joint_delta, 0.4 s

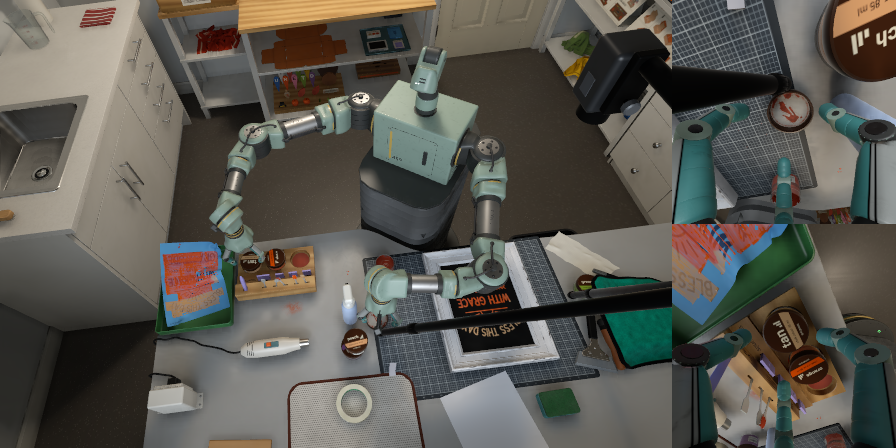R joints 95 42 -97 68 -119 106 16, 600 -343 109, 0 0 -100, -92 39 0, 83, tips 0 -49 146, 43 24 147, -43 25 147. L joints 80 27 -79 87 -139 118 -19, 547 133 71, -1 0 -100, 79 -61 -1, 88, tips 0 52 147, 45 -26 147, -45 -26 147. Torso joints 265. Base. Camera 945 308 1280, -43 -33 -84, -52 85 -7

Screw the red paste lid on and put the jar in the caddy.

R500500500500500500500501t500500500i499500500m500500500 L496495500495496492502501t500500500i500500500m499500500 B500500500
